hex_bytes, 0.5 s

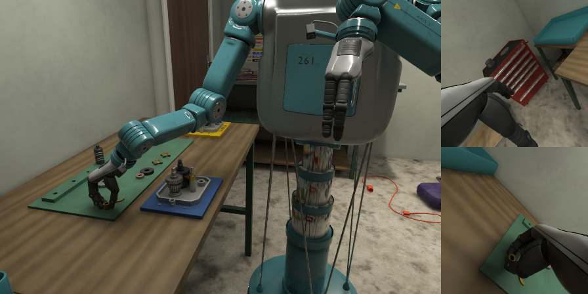R -321 446 725, -1 100 0, -97 -2 26, 11, tips 15 34 124, 24 60 125, 6 59 125. L 195 156 511, 0 100 0, 40 0 91, 96, tips 15 12 123, 21 -106 124, 4 -106 125. Base. Camera 471, -1 37 93, 100 2 0

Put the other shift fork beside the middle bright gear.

77B7AE6397FD80A6BFFFF7FD80D8067F97ED8038097F4805800800800800800800000800800800800800800800800800800800800
